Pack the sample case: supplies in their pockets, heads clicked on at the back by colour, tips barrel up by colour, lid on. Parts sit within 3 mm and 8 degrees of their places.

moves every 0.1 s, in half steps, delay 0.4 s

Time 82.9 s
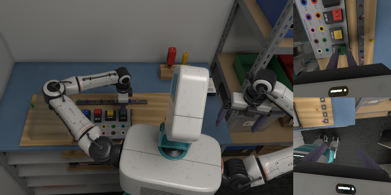C551 R606705385500600500599500484128e665669350 L492773448500600500492500600029e427698412

L499524501
L499522501
hold
L499514501
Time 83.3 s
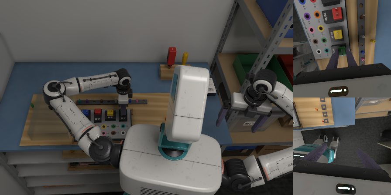C551 R607705385500600500599500484128e665669350 L492775448500600500492500600029e427699412

L499508501
L499506501e499494499
L499502501
L499502501500500500500
hold
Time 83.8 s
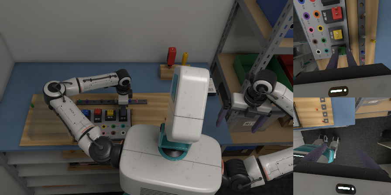C551 R607705385500600500599500484128e665669350 L492776448500600500492500600029e427699412

hold
L500496500
L500490500
L500488500
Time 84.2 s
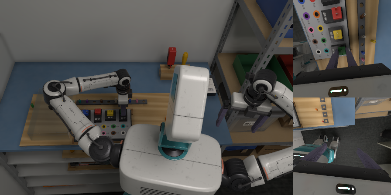C551 R606705385500600500599500484128e665669350 L492776448500600500492500600029e427698412

hold
hold
hold
L501504501
L500510500
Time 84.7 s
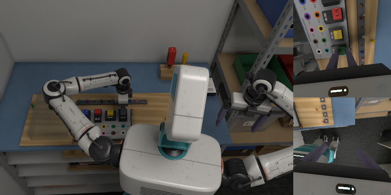C551 R606705385500600500599500484128e665669350 L492775448500600500492500600029e427698412

L500508500
L500504500500500500510
hold
hold
hold
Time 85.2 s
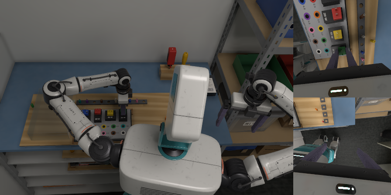C551 R606705385500600500599500484128e665669350 L492775448500600500492500600029e427698412

L500494500
L501468499
L509444497
L532444487
